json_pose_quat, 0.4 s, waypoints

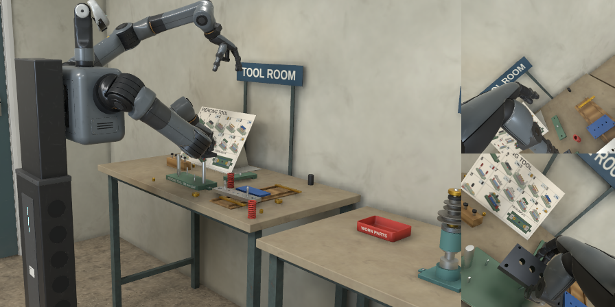R 576 47 946, 1 1 -100, 100 1 1, 53, tips 17 11 124, 27 81 125, 6 81 125, -14 43 56. L 601 -89 1296, 0 0 -100, -100 0 0, 96, tips 17 13 122, 29 -106 123, 6 -107 125, -13 -40 67. Base. Camera -741 -1735 1393, 63 75 -20, 77 -64 1
{"right": {"position": [0.576, 0.047, 0.946], "rotation": [0.000, -0.704, -0.710, -0.006], "gripper": 0.053, "thumb": [0.017, 0.011, 0.124], "index": [0.027, 0.081, 0.125], "middle": [0.006, 0.081, 0.125], "ring": [-0.014, 0.043, 0.056]}, "left": {"position": [0.601, -0.089, 1.296], "rotation": [0.000, 0.707, -0.707, -0.001], "gripper": 0.096, "thumb": [0.017, 0.013, 0.122], "index": [0.029, -0.106, 0.123], "middle": [0.006, -0.107, 0.125], "ring": [-0.013, -0.040, 0.067]}, "base": [0.000, 0.000, 0.000]}

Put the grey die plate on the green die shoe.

{"right": {"position": [0.554, 0.090, 0.896], "rotation": [0.003, -0.707, -0.707, -0.006], "gripper": 0.039, "thumb": [0.021, 0.052, 0.113], "index": [0.025, 0.059, 0.121], "middle": [0.006, 0.060, 0.119], "ring": [-0.013, 0.042, 0.056]}, "left": {"position": [0.600, -0.089, 1.296], "rotation": [0.000, 0.707, -0.707, 0.000]}, "base": [0.000, 0.000, -0.001]}
